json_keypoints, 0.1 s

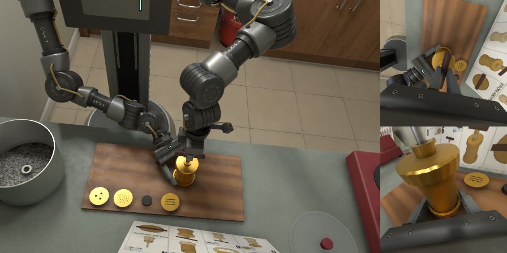R 566 249 26, 71 56 -43, 61 -79 0, 73. L 568 252 182, 1 0 -100, 99 -11 1, 15. Base. Camera 1007 140 980, -55 12 -82, 2 99 13
{"right": {"points": [480.0, 182.3, 77.6, 537.3, 285.5, 26.5, 594.1, 212.3, 26.4]}, "left": {"points": [567.6, 252.3, 302.0, 585.6, 250.2, 182.1, 551.3, 254.0, 181.9]}, "base": [0.0, 0.0, 0.000]}

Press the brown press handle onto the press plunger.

{"right": {"points": [480.1, 182.5, 77.5, 540.2, 282.0, 26.3, 591.4, 216.0, 26.3]}, "left": {"points": [568.9, 252.7, 292.8, 578.6, 251.2, 172.8, 558.7, 253.4, 172.8]}, "base": [0.2, 0.0, 0.000]}
